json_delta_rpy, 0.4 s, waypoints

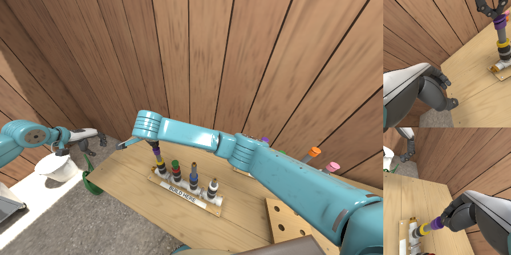R 485 78 283, 0 0 -100, 99 10 0, 0, tips 15 44 122, 21 53 125, 4 53 123. L 531 324 257, 1 0 -100, -89 46 -1, 36, tips 15 -21 125, 21 -72 126, 4 -73 126. Base. Camera 123 -14 701, 72 -13 -68, -17 -98 0

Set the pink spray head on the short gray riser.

{"right": {"position": {"x": -1.2, "y": 0.2, "z": 9.5}, "rotation": {"roll": 0.8, "pitch": -0.2, "yaw": 0.2}, "grip": 0.03, "thumb": {"thumb_x": 0.1, "thumb_y": -6.1, "thumb_z": 2.0}, "index": {"index_x": 0.1, "index_y": 2.9, "index_z": 1.0}, "middle": {"middle_x": 0.0, "middle_y": 3.0, "middle_z": 2.0}}, "left": {"position": {"x": -0.6, "y": 0.2, "z": 0.7}, "rotation": {"roll": -0.3, "pitch": 0.0, "yaw": -0.4}, "thumb": {"thumb_x": 0.2, "thumb_y": -0.1, "thumb_z": 0.1}, "index": {"index_x": 0.0, "index_y": -0.1, "index_z": 0.0}, "middle": {"middle_x": 0.0, "middle_y": -0.1, "middle_z": 0.0}}, "base": {"forward": -0.1, "left": 0.1, "turn_left": 0.0}}
